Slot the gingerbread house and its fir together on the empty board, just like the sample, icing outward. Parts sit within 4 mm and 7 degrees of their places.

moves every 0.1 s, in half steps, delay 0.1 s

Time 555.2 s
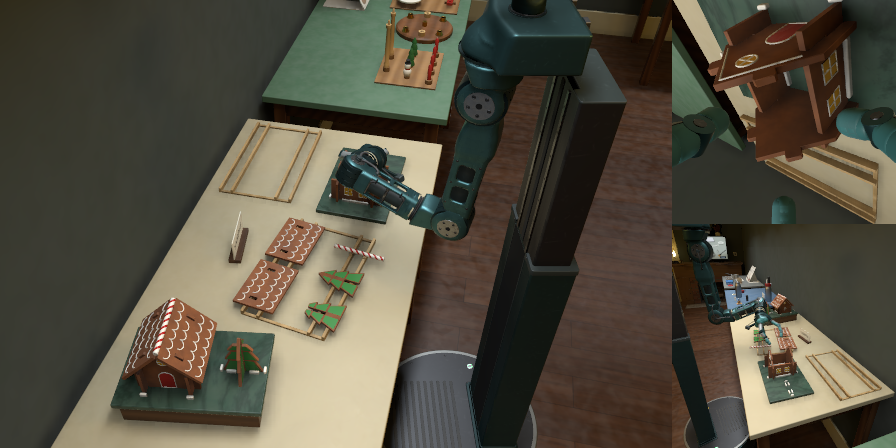C542 R515778612486570570415528455088t500447653i545526653m455526653e568757540

R439514474490512546500t500483499i516509499m484509499
R437514476489512544500t500485500i515509500m485509500
R437514476486514544500t500489500m490506500
R436514474485516542500t500493500i505503500
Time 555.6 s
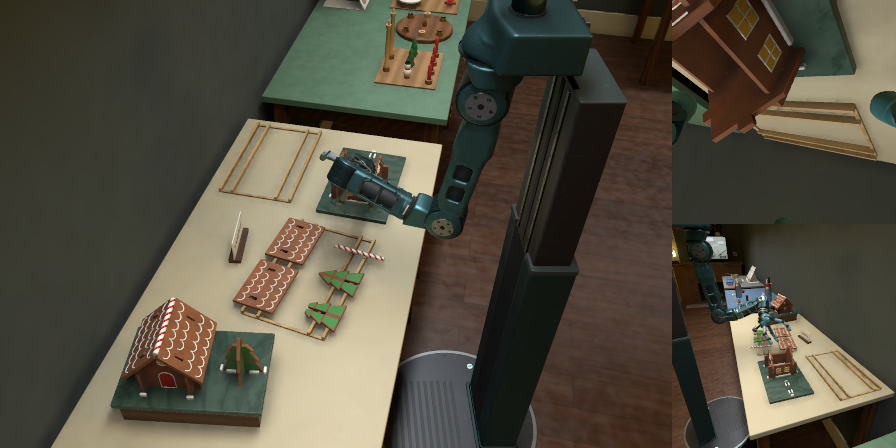C542 R501781607469567567408495462134t500424653i565538653m435538653e564757541

R438514473484518541500
R438512470481518540500t500500499
R440512469480520539500t500501500
R440510469479522537500
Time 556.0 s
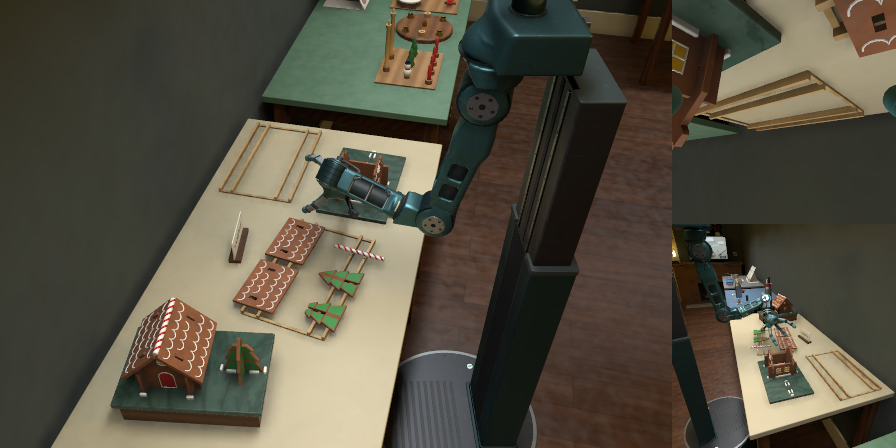C542 R487784601457563564410463477146t500418652i570540653m430540653e558756542

R440508466477524536500
R443508463476524534500
R445506459476526531500
R447504455475528530500
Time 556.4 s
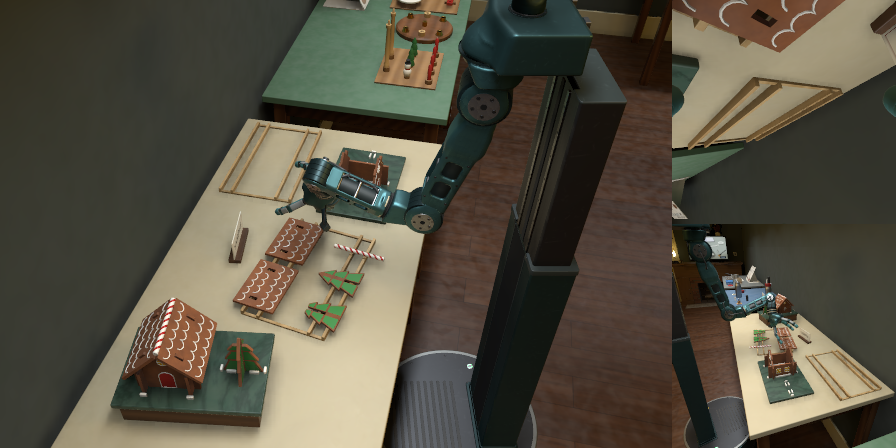C542 R474786593452561562421438500146t500419653i570540653m430540653e551754543

R450504453472528529500
R455504449471528525500
R458504447469530522500
R461504441469530519500
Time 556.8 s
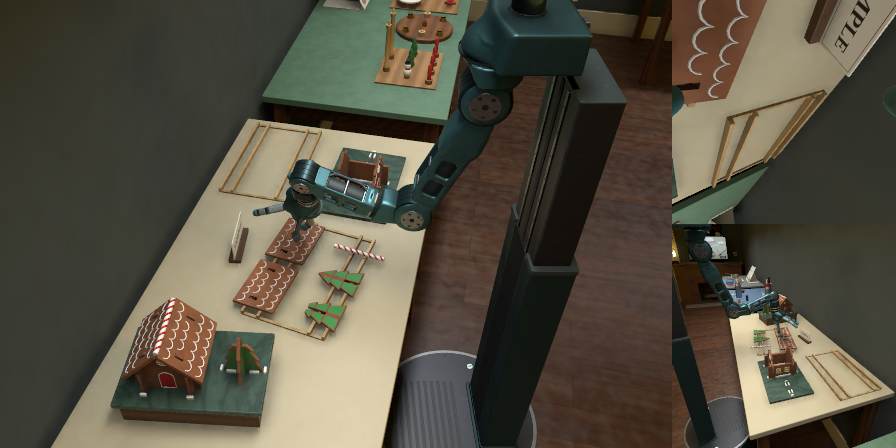C542 R464787584452563561437427525146t500419653i570540653m430540653e544752543

R466504440467532516500
R469504438467532513500
R475506436467532510500
R481506434467530506500
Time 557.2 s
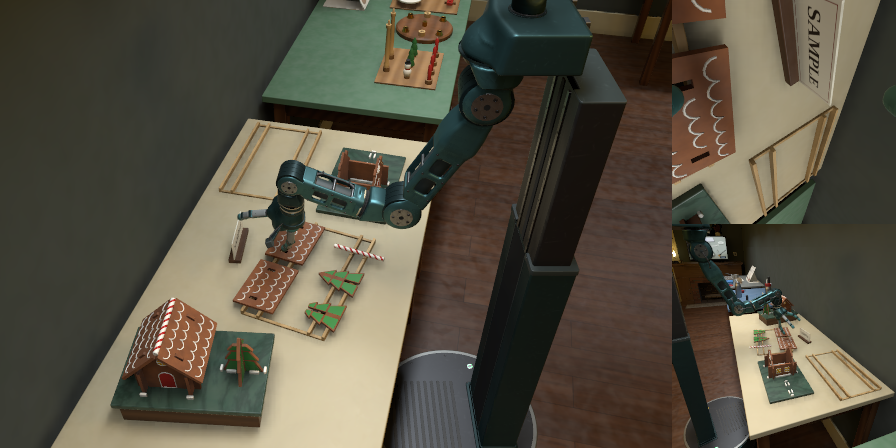C542 R456788570458572556459430559146t500419653i570540653m430540653e537749541

R484506434465532504500
R488508436466532502500
R492510438465532497500
R496512440465534494500
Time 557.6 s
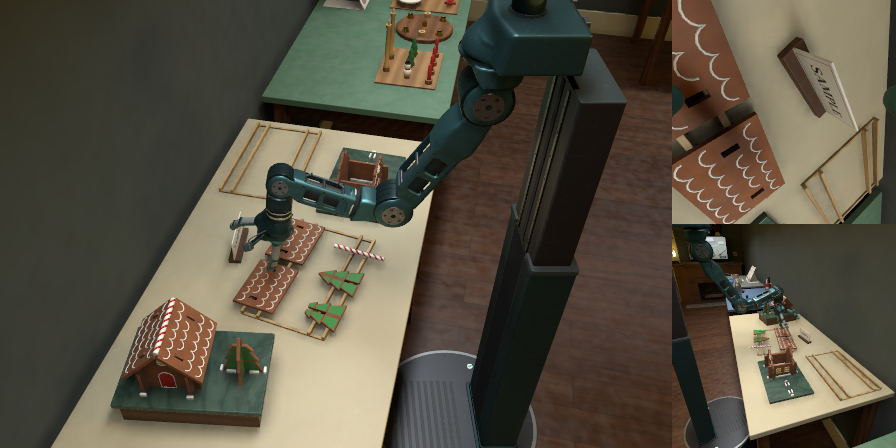C542 R452790555468583546478447582146t500419653i570540653m430540653e532747540

R498514446465534494500
R502516450467534493500
R502516458467536493500
R503516465468536492500
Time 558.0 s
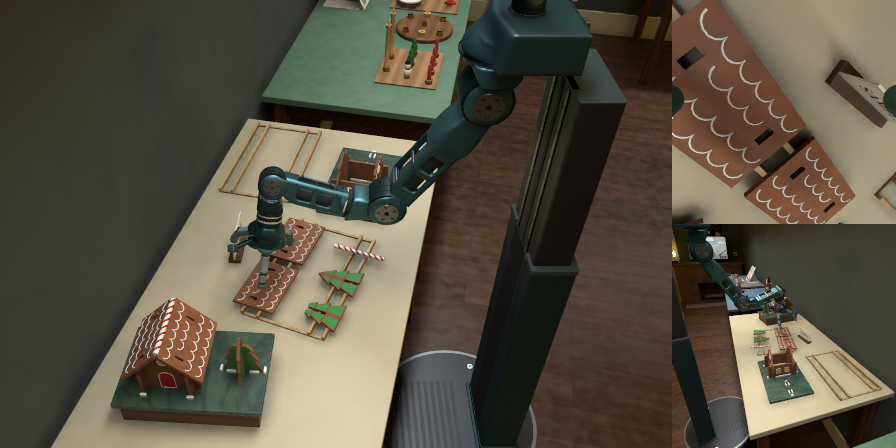C542 R452793542482594530499470595146t500419653i570540653m430540653e528744540

R503520472470536491500
R502520480473534491500
R502518486475530491500
R501514492481524495500
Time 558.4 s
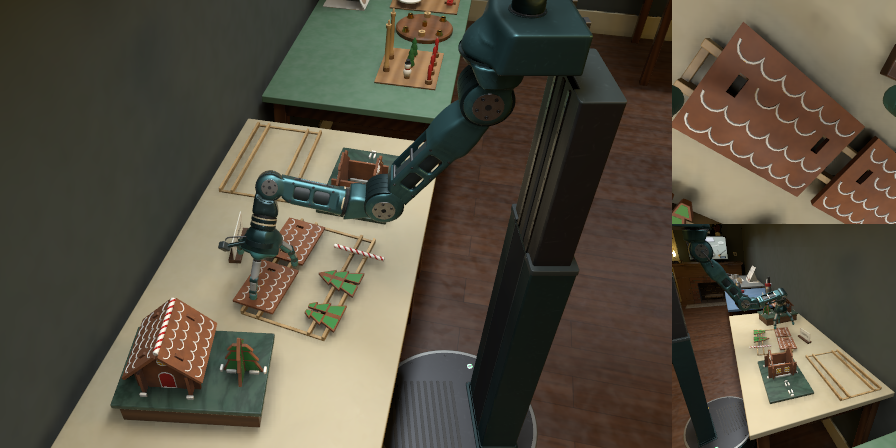C542 R453798535494599511524491597146t500419653i570540653m430540653e527744541

R502510496488516497500
R503506498493510498500
hold
R500500500
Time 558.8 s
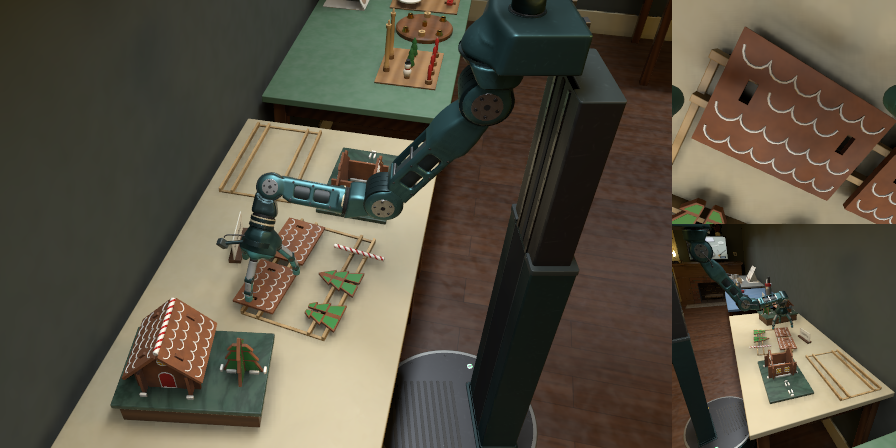C542 R454800534498600501537499593146t500419653i570540653m430540653e527744543

hold
hold
R500514500
R500528500
R497540500
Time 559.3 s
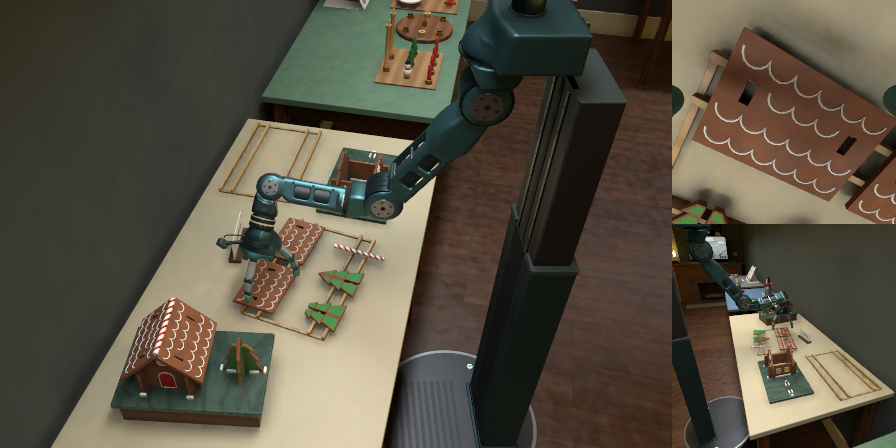C542 R454801534498600501537500593146t500419653i570540653m430540653e527744543

R497544500498500501500
R497538500
R498526501
R498516501
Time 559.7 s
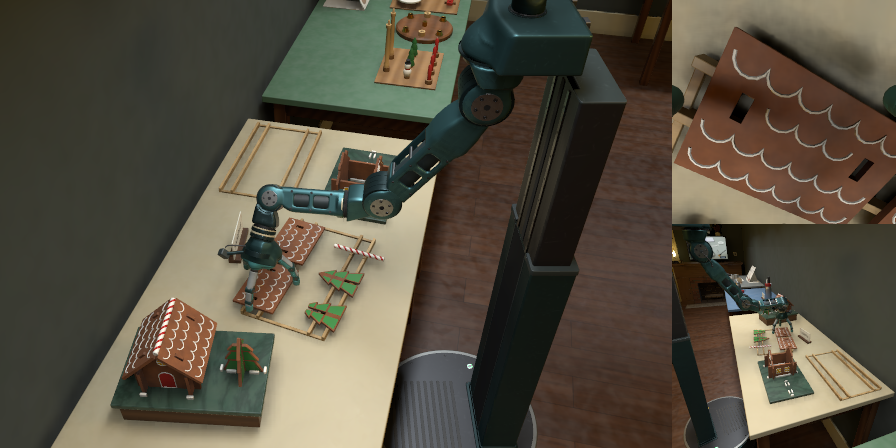C542 R453810534498600500537500593146t500419653i570540653m430540653e526743543

R501512502
R500506500
hold
hold
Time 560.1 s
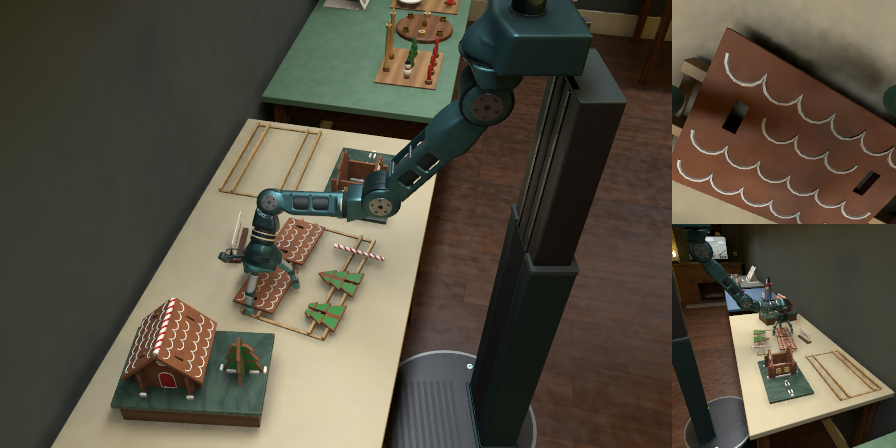C542 R453812534498600500537500593146t500419653i570540653m430540653e525743543

Rt500503500i498499500m502499500
Rt500505500i496498500m504498500
Rm504498500
Rt500503500i497498500m504498500
Rt500502500i497498500m504498500
Rt500502500i497498500m504498500
Rt500503500i497498500m503498500
Rt500503500i497498500m499500500
Rt500500501i499499500m502499500
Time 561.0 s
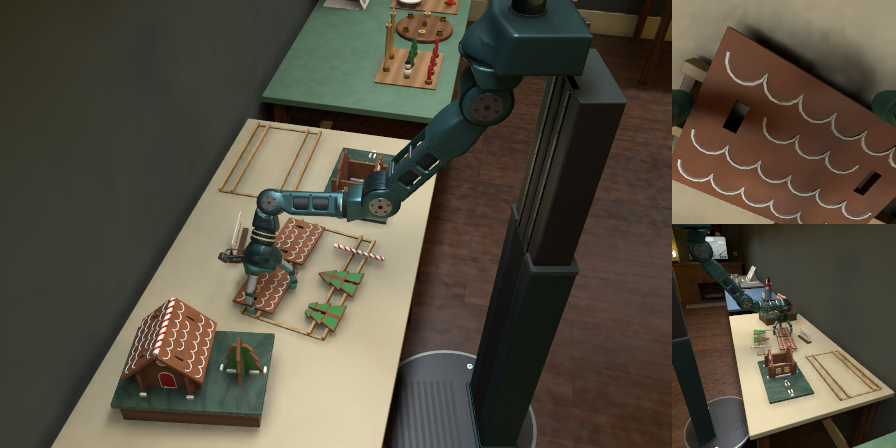C542 R453812534498600500537500593130t500426653i563536653m436537653e525743543

Rt500503501i494497501m508496501
Rt500507501i490494502m513493502
Rt500508501
Ri490494502
Rt500506501
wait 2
R500496500
R500488500
R500472500
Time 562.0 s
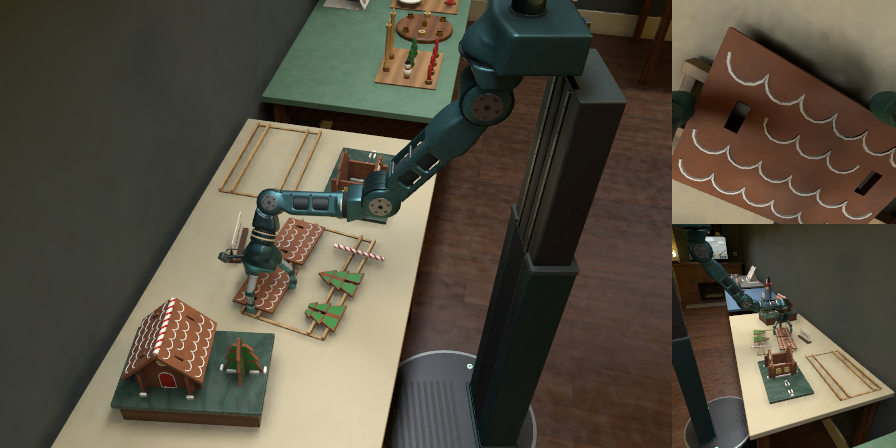C542 R453812534498600500537500593127t500428653i562536653m438536653e526743543

R500458500
R500456500
R500464500
R500480500
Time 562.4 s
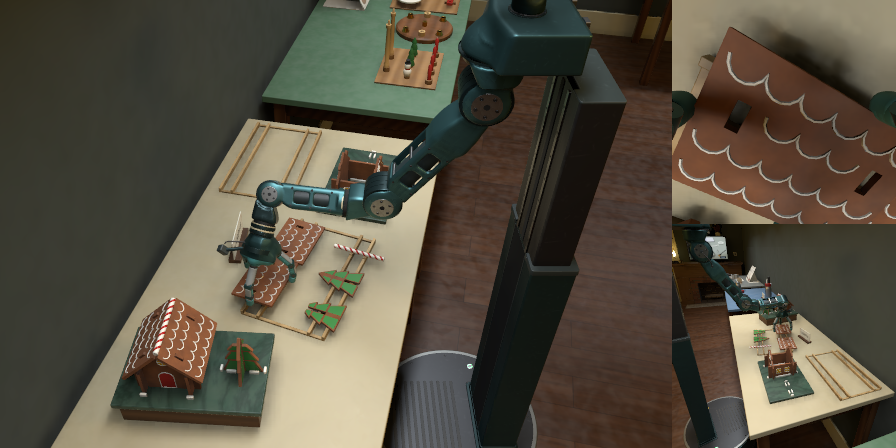C542 R453805534498600500537500593127t500428653i562536653m438536653e527743543

R500494500
hold
hold
R510496515504506502500
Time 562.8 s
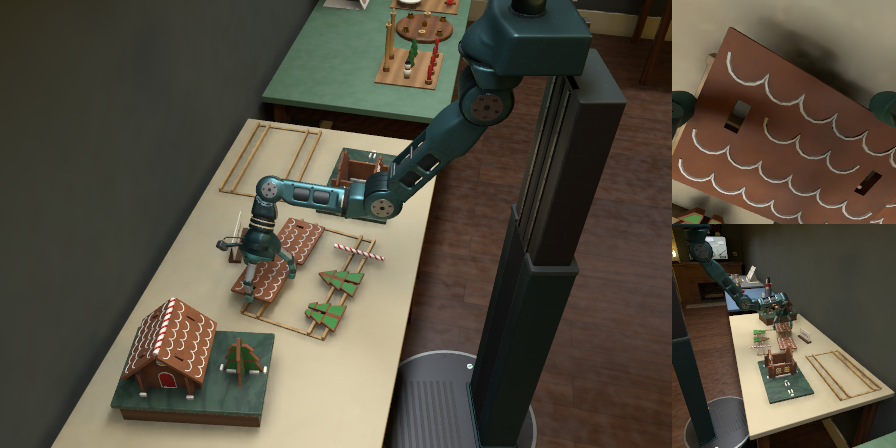C542 R453802534498600500537500593127t500428653i562536653m438536653e527743543

R519494534508514504500
R532490556514524504500
R542486576521532507500
R552482589525538509500
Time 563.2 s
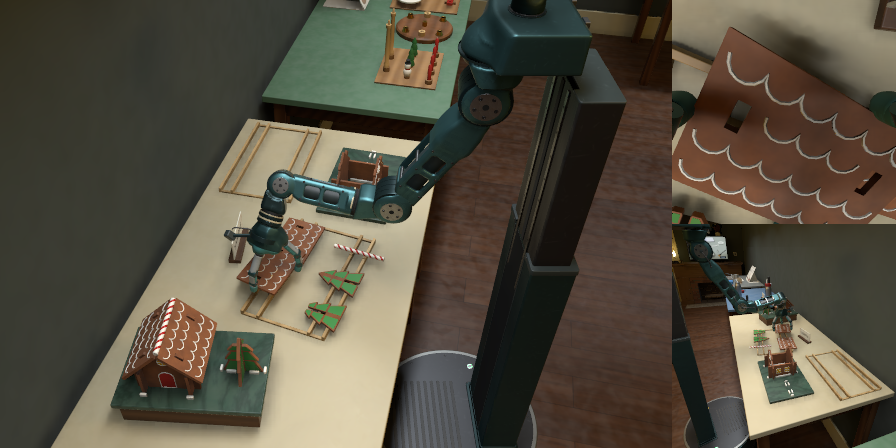C542 R458801543496600509549495587127t500428653i562536653m438536653e533747544

R557480592526542510500
R560478593526544510500
R562478594526544510500
R563476593526544510500
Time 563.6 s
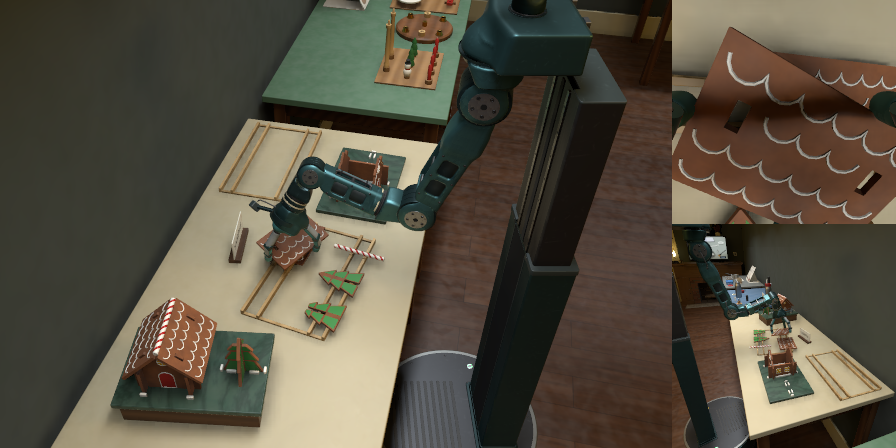C542 R470796563494596528574486566127t500428653i562536653m438536653e548753544

R565474592526544510500
R566472590527542512500
R567472588527542512500
R567472588526542510500
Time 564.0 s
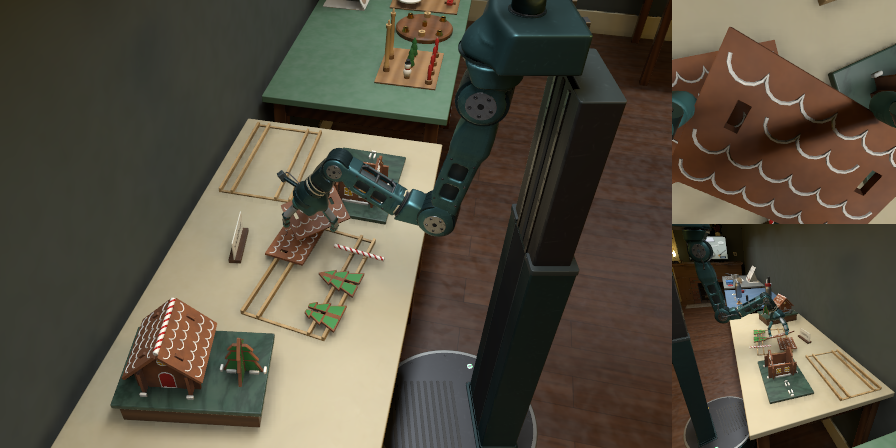C542 R484790584498588547592484536127t500428653i562536653m438536653e560756543

R568472586526542510500
R568476586526542510500
R567480588527544512500
R560490585526542513500i489495502m511495502
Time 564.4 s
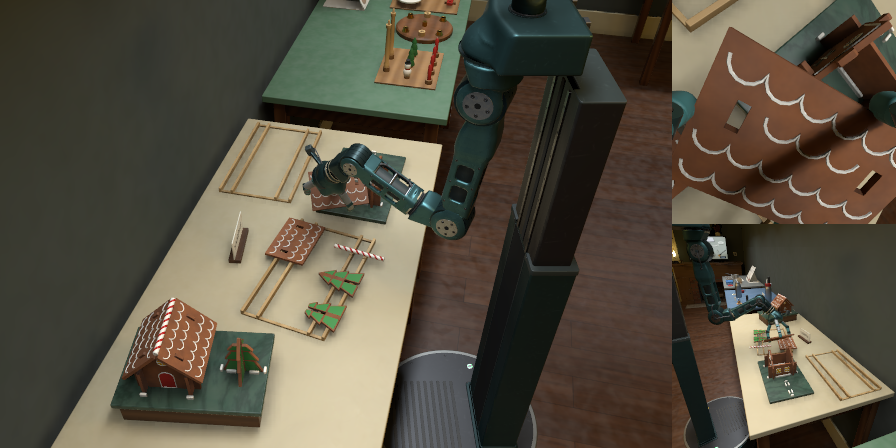C542 R499784603508579561599488502127t500428653i562536653m438536653e568757541

R551502577524536511500i489495502m511495502
R536510558517526509500i489495502m512494502
R521514540512518506500i489495502m512494502
R509510521i489495502m512494502
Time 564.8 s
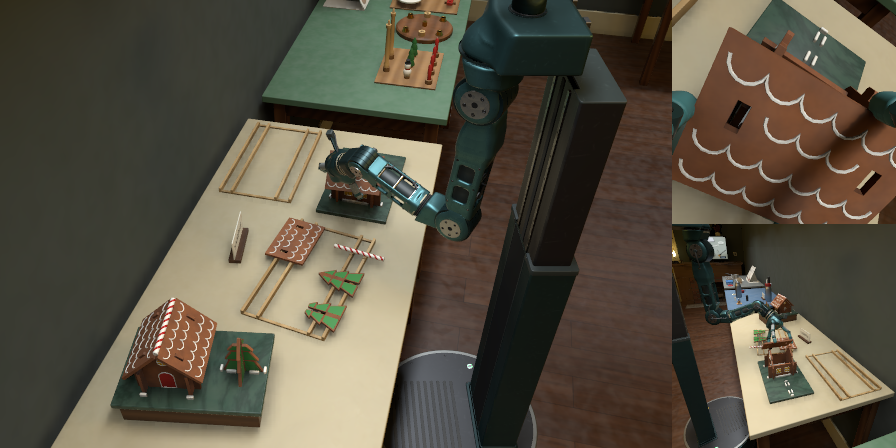C542 R509785618517571569597498477127t500428653i562536653m438536653e571758540

R501504507503502500500i489495502m512495502
R499500498i489496502m512495502
Ri489496502m512495502
Ri489496502m512495502
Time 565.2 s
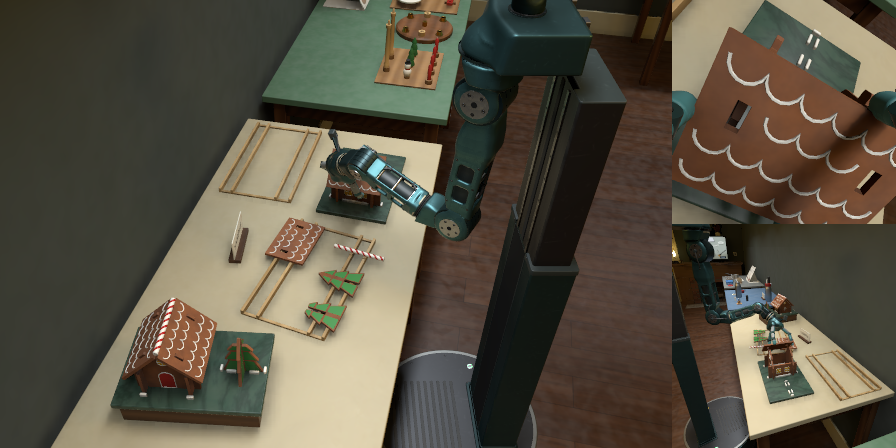C542 R510785620519569570597499475127t500428653i562536653m438536653e571758540

R500504503i489496501m512495501
R501506504i489496501m512495501
R501508504i489496501m512495501
R500510503501500502500i489496502m512495502
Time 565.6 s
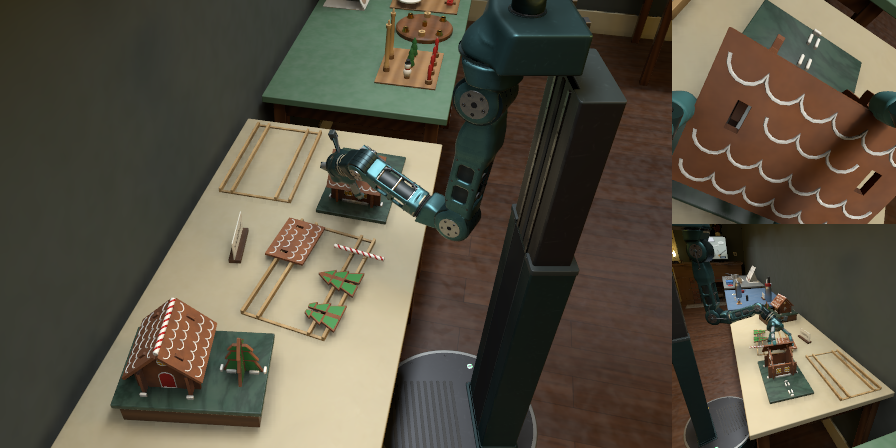C542 R510786620519569570597499475127t500428653i562536653m438536653e571758540

R500508503i489496502m512495502
R501506504i489496502m512495502
R501504504i489496502m512495502
R501504504i489496502m512495502
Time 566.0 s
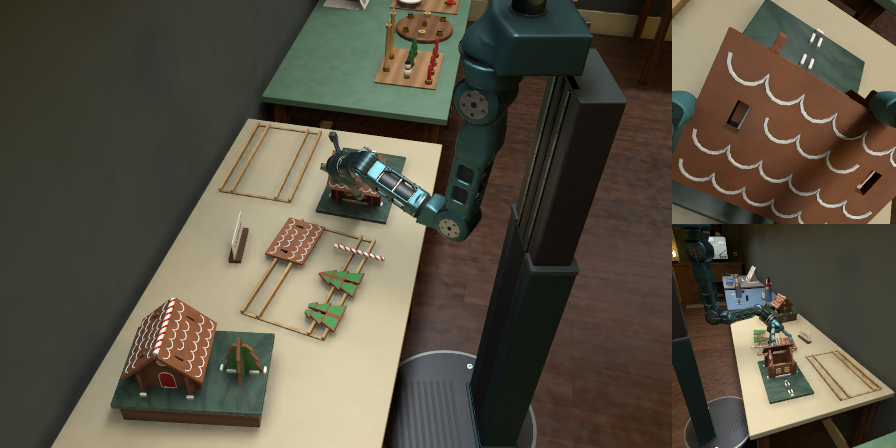C542 R510788621518569570597500475127t500428653i562536653m438536653e571758540

R501504504i489496502m512495502
R502504503i489496501m512495501
R502504503i489496501m512495501
R501504504i489496501m512495501
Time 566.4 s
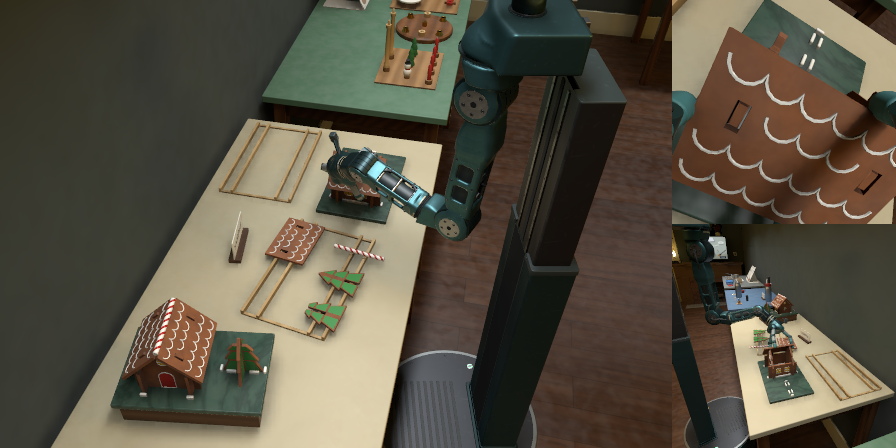C542 R510789622518569570597500475127t500428653i562536653m439535653e571758540

R501504504i489496502m511495502
R501504504i489496502m511495502
Ri489496502m512495502
Rt500505501i489496502m512495502
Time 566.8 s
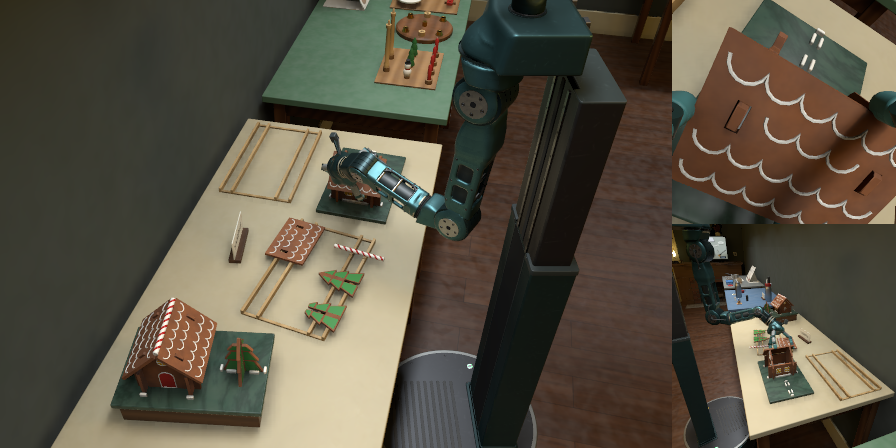C542 R511790623518569570597500475127t500428653i562536653m438536653e571758540

Ri489496502m512495502
Ri489496502m512495502
Rt500504500i491497501m509496501
Rt500501500i497499500m503499500
Rt500499500i501500500m499500500
Rt500499500i501501500m499501500
Rt500498500i502501500m499501500
Rt500497500i502501500m498501500
Rt500497500i503501500m498501500
Rt500497500i501501500m498501500
Ri501501500m498501500
Rm498501500
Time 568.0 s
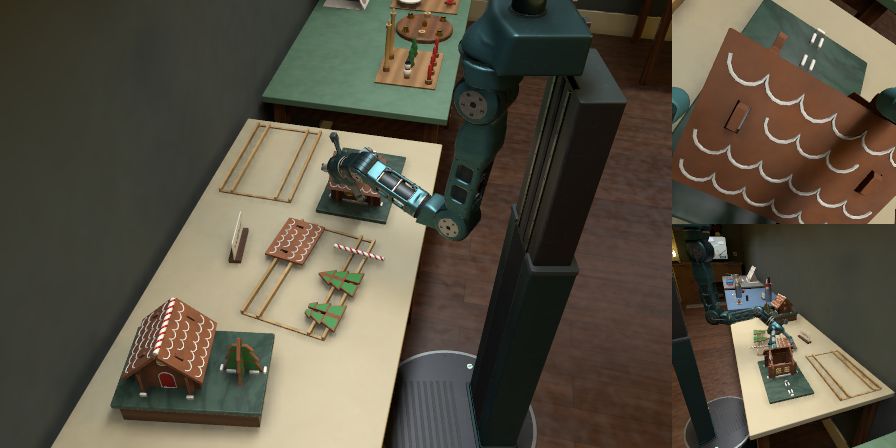C542 R511790623518569570597500475138t500421653i566538653m434538653e571758540

Ri501501500
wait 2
R499496496
R498492491
R495484484
R494476477500498497500t500498500i503502500m497502500
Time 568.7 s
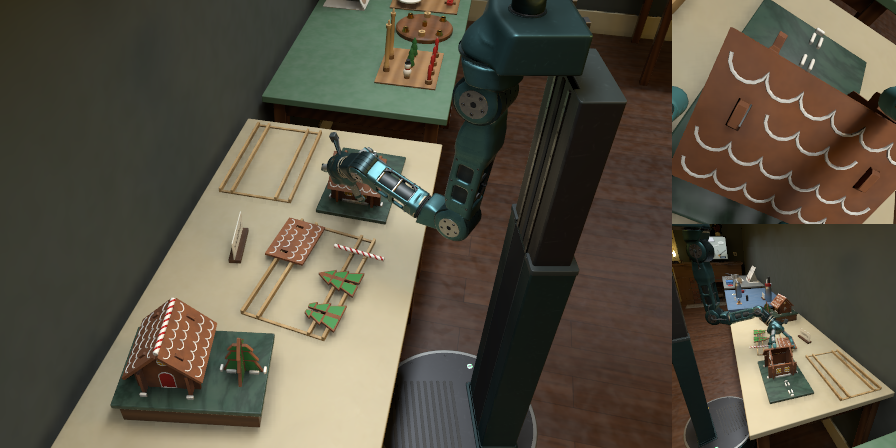C542 R510789622518569570597500475140t500421653i568539653m432539653e571758540

R492474471503490488500
R490474467505480478500i502501500m498501500
R488478471508470465500
R486484476512462454500
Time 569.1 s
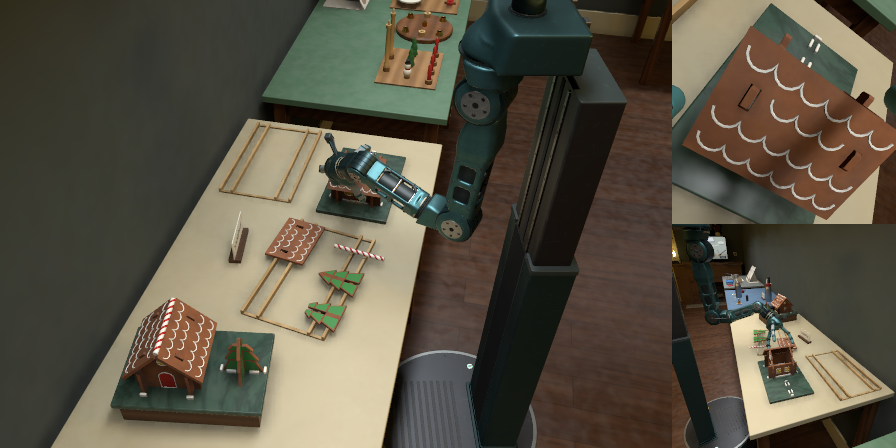C542 R509784616518566573598492482146t500419653i571541653m429541653e572758539

R481492482516454446500
R478500485515448442500
R474504487516444439500
R472506487516442439500
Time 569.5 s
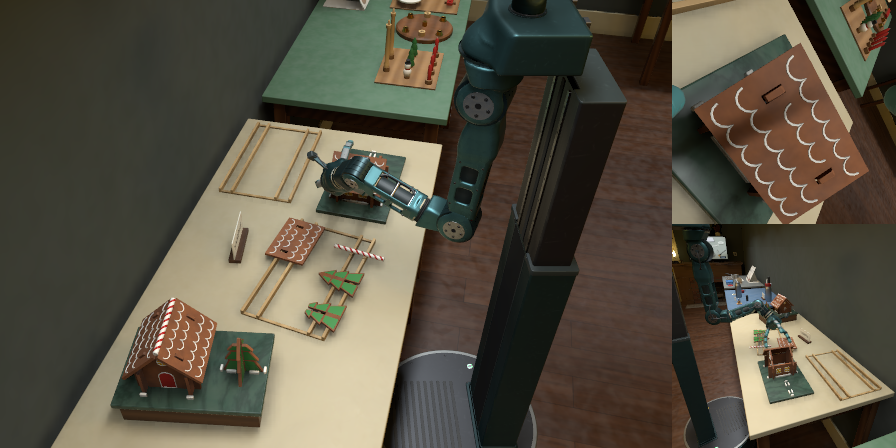C542 R505781612514551585589456511146t500419653i571541653m429541653e572758539

R469508486516442439500
R466508486514440440500
R464510487515440442500
R463512486515440442500
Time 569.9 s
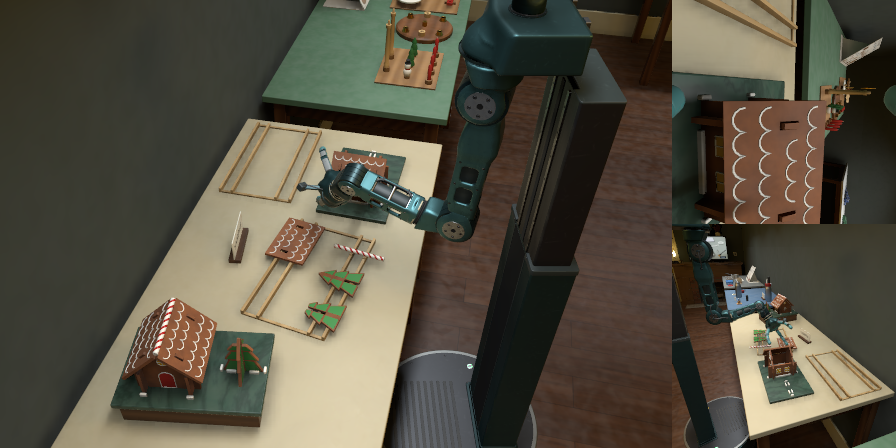C542 R498783609495537593550421535146t500419653i571541653m429541653e571758539

R462512484513440442500
R461512483513438442500
R462512481511438443500
R464514480509438444500
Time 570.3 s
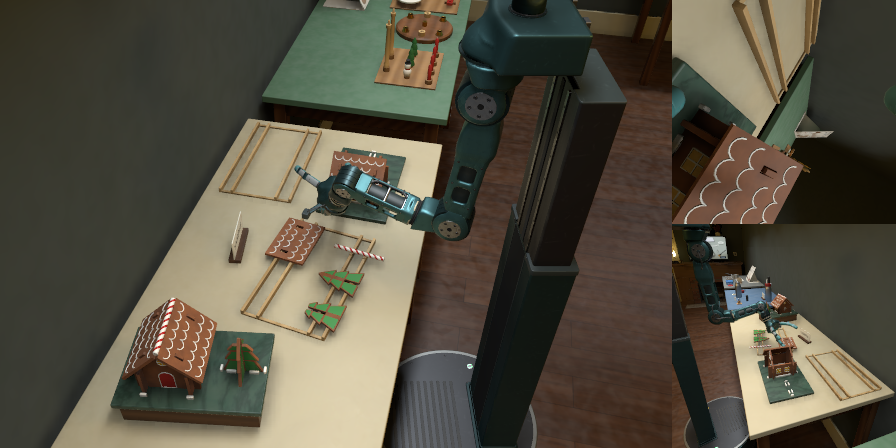C542 R489785606468535588495407536146t500419653i571541653m429541653e568757540

R464512477508436445500
R467514475507436444500
R471514472507436444500
R472514471504436443500
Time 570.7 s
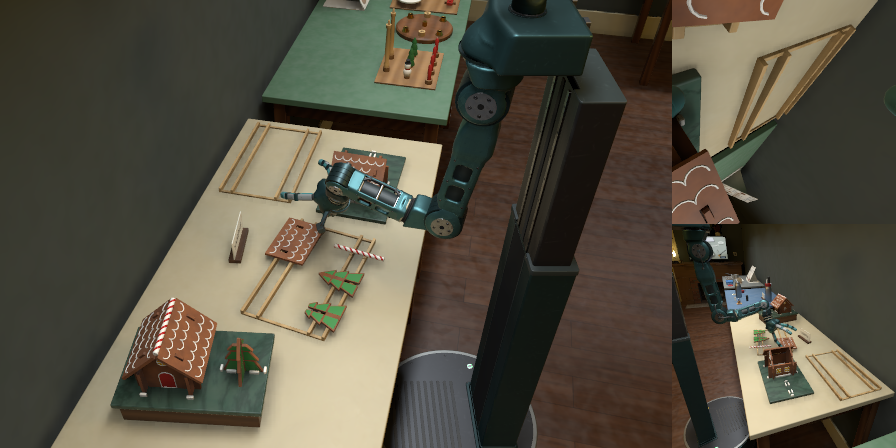C542 R481788600448548571445418515146t500419653i571541653m429541653e563757541

R475514469501436446500
R478514466498434446500
R483512465498434446500
R484512467498434446500
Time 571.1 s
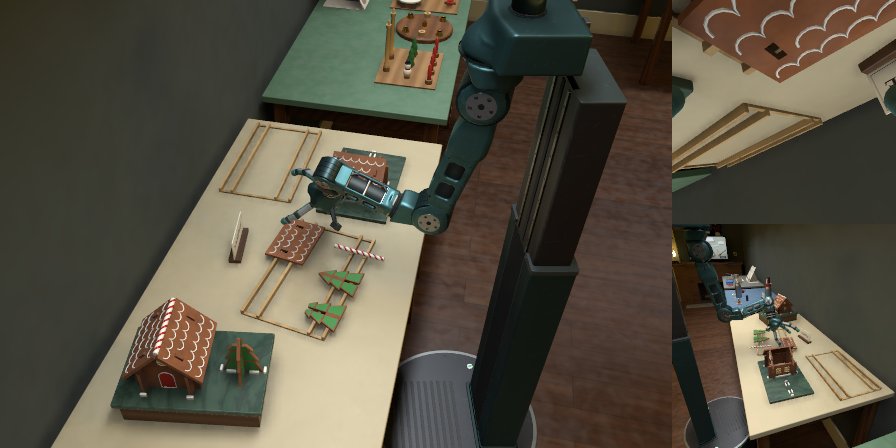C542 R476792594443567548419443484146t500419653i571541653m429541653e555755544

R486512466496434447500
R487512467493434447500
R491514472493432447500
R493514478493434449500
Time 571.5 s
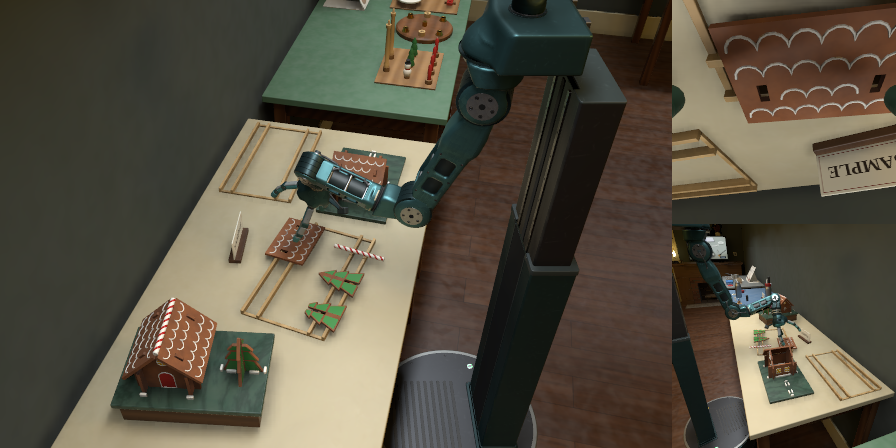C542 R473795585461590518423479440146t500419653i571541653m429541653e544752546

R493514485494442457500
R493514488496450462500
R497512492496462472500
R499508496498476481500
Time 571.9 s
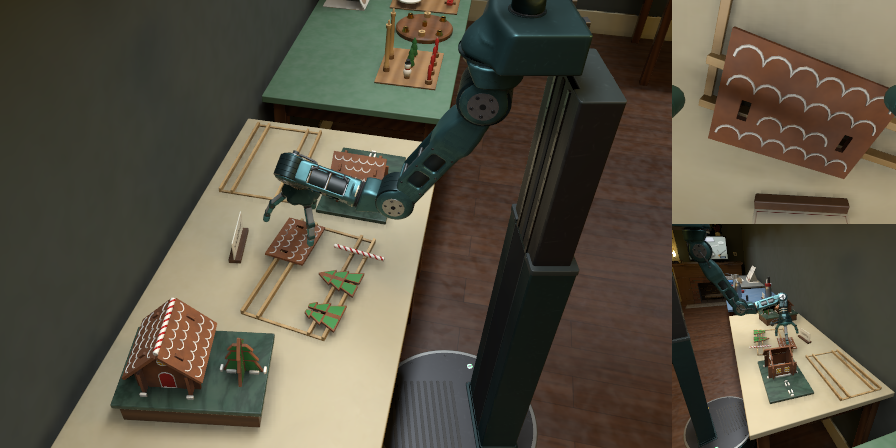C542 R472799581489599503452497412146t500419653i571541653m429541653e534747548

R502504499498488491500
hold
hold
R500514500
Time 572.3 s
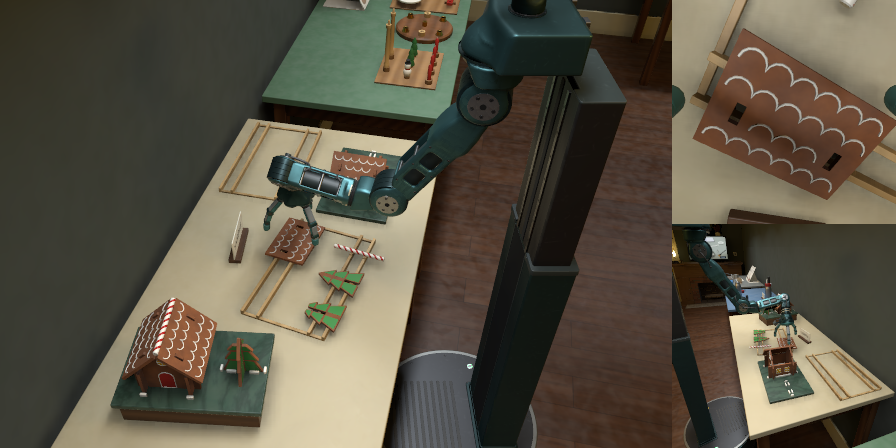C542 R473800580498600500463499407146t500419653i571541653m429541653e531746548

R498528501
R498540501
R498544501
R500538500
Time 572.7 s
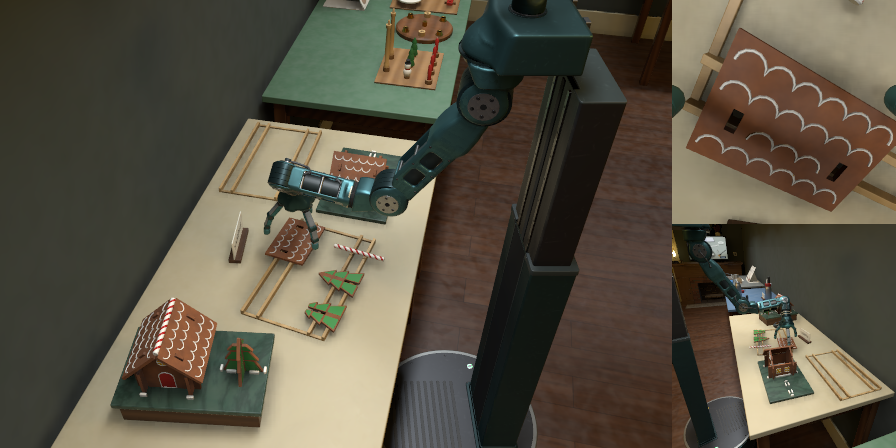C542 R472805581498600500463499407146t500419653i571541653m429541653e531746548

R500528500
R499518498
R499512498
hold
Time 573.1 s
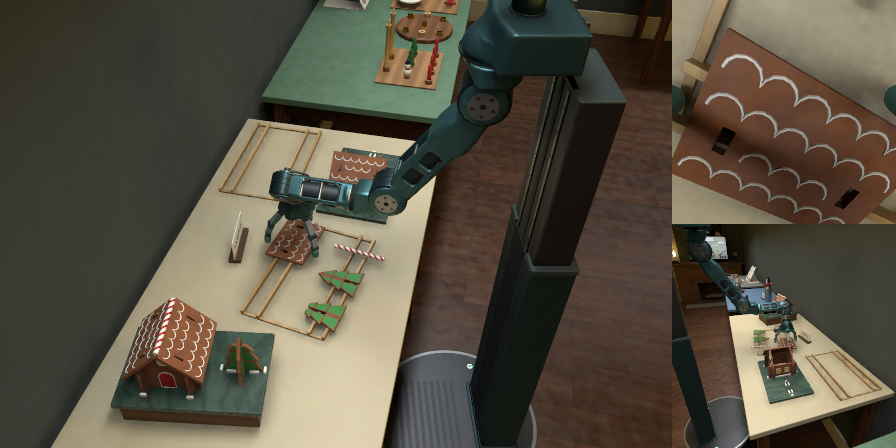C542 R472812581498600500463499407146t500419653i571541653m429541653e531745548

R500502500502500499500
Rt500503500i498499500m502499500
Rt500506500i496498500m504498500
Rm504498500
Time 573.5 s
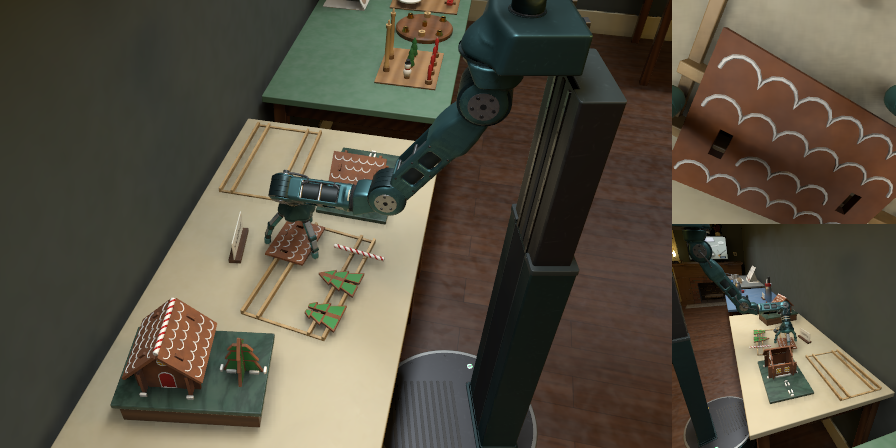C542 R472813580498600501462500407143t500421653i569540653m431540653e530745548

Ri497498500m504498500
Rt500501500i497498500m504498500
Rt500502500i497498500m504498500
Rt500502500i497498500m503498500
Rt500503500i497498500m504498500
Rt500499500i499500500m501499500
Rt500503501i495497501m506497501
Rt500507501i490494502m510494502
Rt500508501m511494502
Ri490494502
hold
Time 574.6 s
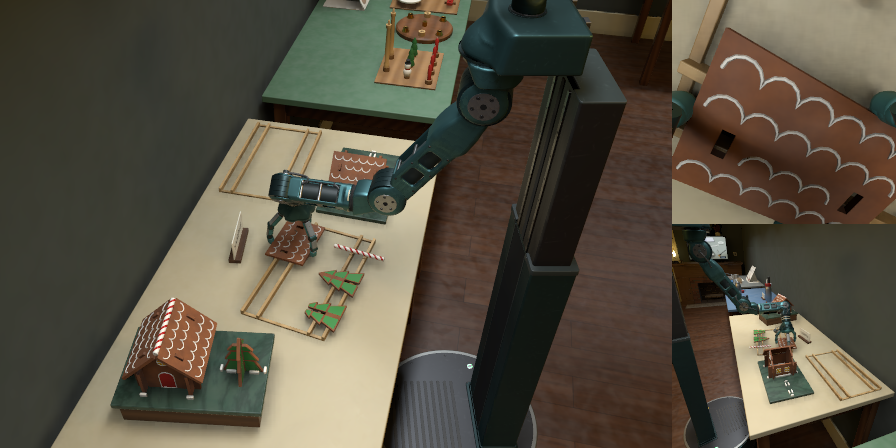C542 R472812580498600501462500407127t500428653i562536653m439536653e530745548

hold
R500494500
R500488500
R500472500
R502458499
R500458500
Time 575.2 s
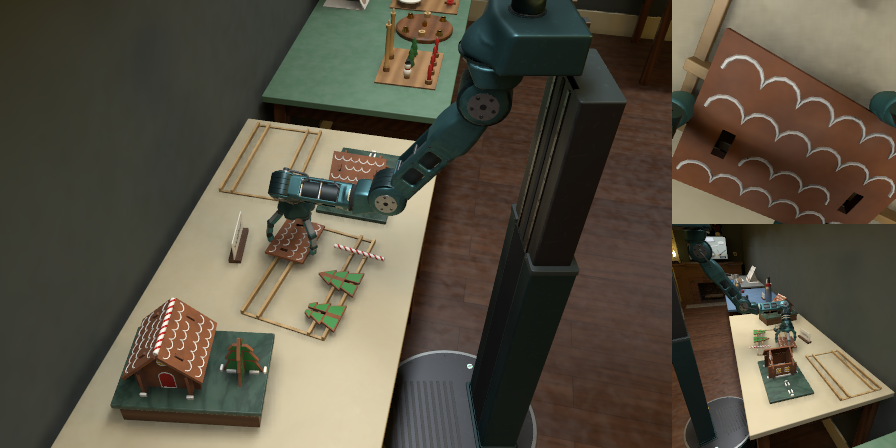C542 R472809581498600501462500407127t500428653i562536653m438536653e531745548

R500466500
R500480500
hold
hold
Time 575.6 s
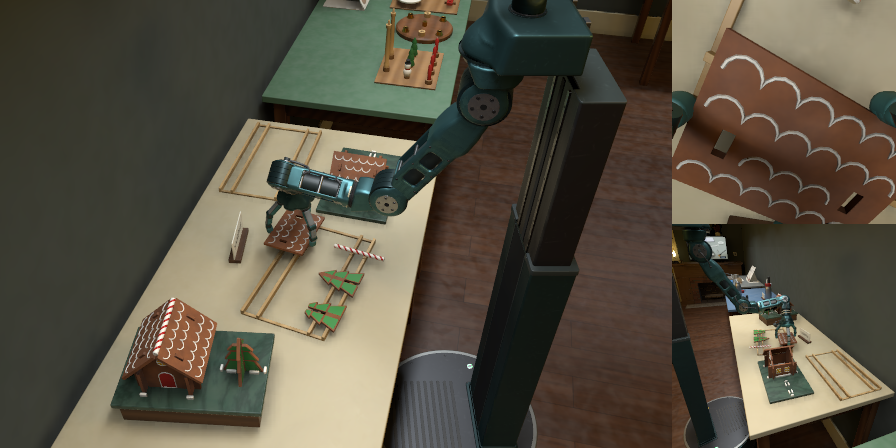C542 R472802580498600501462500407127t500428653i562536653m438536653e531745548

R492492503499506506500
R482480506497514510500
R471470508494524515500
R459466507493534521500
